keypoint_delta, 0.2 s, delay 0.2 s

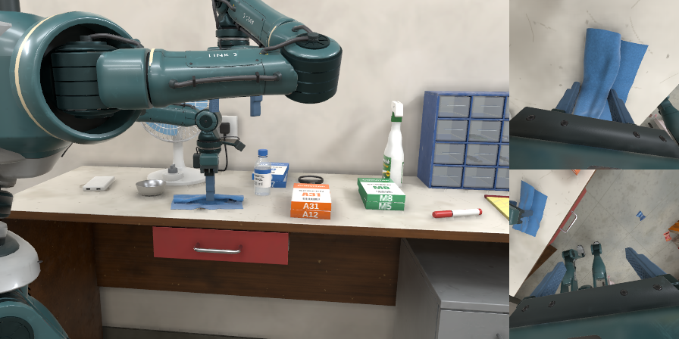R -42 75 906, 0 100 0, 72 0 -69, 110. L -121 336 1198, 0 100 4, 5 4 -100, 52. Base. Camera 469, 0 22 98, 100 -1 0

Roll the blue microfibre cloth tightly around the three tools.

R500500500 L502481472497498547502503446 B500500500
